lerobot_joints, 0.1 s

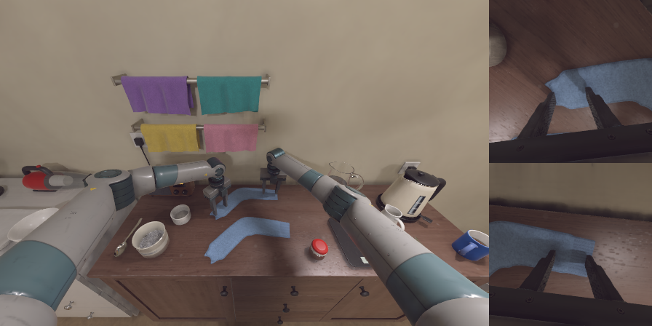R joints 67 12 -66 50 56 -82 36, 805 -143 139, 14 0 -99, -5 -100 -1, 60. L joints 77 22 -96 75 -99 77 -76, 689 124 136, 0 0 -100, 76 -65 0, 60. Torso joints 752. Base. Head 0 35. Camera 146 0 802, 82 0 -58, 0 -100 0
{"right_j1.pos": 67.0, "right_j2.pos": 12.4, "right_j3.pos": -65.9, "right_j4.pos": 49.9, "right_j5.pos": 56.5, "right_j6.pos": -82.1, "right_j7.pos": 36.0, "right_grip.pos": 47, "left_j1.pos": 77.1, "left_j2.pos": 22.1, "left_j3.pos": -95.8, "left_j4.pos": 75.1, "left_j5.pos": -99.3, "left_j6.pos": 76.7, "left_j7.pos": -75.5, "left_grip.pos": 47, "t1.pos": 751.6, "forward.pos": 0.0, "left.pos": 0.0, "turn_left.pos": 0.0, "pan.pos": 0.0, "tilt.pos": 34.9}

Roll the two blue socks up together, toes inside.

{"right_j1.pos": 66.8, "right_j2.pos": 12.2, "right_j3.pos": -65.9, "right_j4.pos": 49.3, "right_j5.pos": 56.3, "right_j6.pos": -81.7, "right_j7.pos": 35.7, "right_grip.pos": 47, "left_j1.pos": 76.8, "left_j2.pos": 21.9, "left_j3.pos": -95.9, "left_j4.pos": 74.7, "left_j5.pos": -99.6, "left_j6.pos": 76.3, "left_j7.pos": -75.6, "left_grip.pos": 47, "t1.pos": 751.6, "forward.pos": -0.1, "left.pos": 0.1, "turn_left.pos": 0.0, "pan.pos": -0.1, "tilt.pos": 34.9}
